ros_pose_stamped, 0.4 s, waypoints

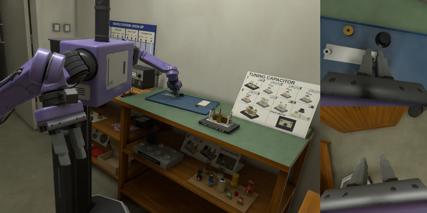R 303 -551 200, 39 -14 -91, -33 -95 1, 31. L 242 723 25, 12 53 -84, 98 -22 0, 13. Base. Camera 622 -971 511, -27 91 -32, 95 31 9
right_pose: {position: {x: 0.3027, y: -0.5512, z: 0.2003}, orientation: {x: 0.963, y: -0.161, z: 0.211, w: 0.039}}
right_gripper: {position: 0.0306}
left_pose: {position: {x: 0.2421, y: 0.7226, z: 0.0254}, orientation: {x: -0.749, y: -0.600, z: -0.221, w: 0.175}}
left_gripper: {position: 0.0128}
base: {forward: 0.0000, left: 0.0000, turn_left: 0.000}

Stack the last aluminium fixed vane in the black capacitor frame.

right_pose: {position: {x: 0.3024, y: -0.5517, z: 0.2000}, orientation: {x: 0.963, y: -0.160, z: 0.212, w: 0.038}}
left_pose: {position: {x: 0.2735, y: 0.6908, z: 0.0754}, orientation: {x: -0.752, y: -0.595, z: -0.223, w: 0.176}}
left_gripper: {position: 0.0000}
base: {forward: 0.0002, left: 0.0000, turn_left: 0.001}
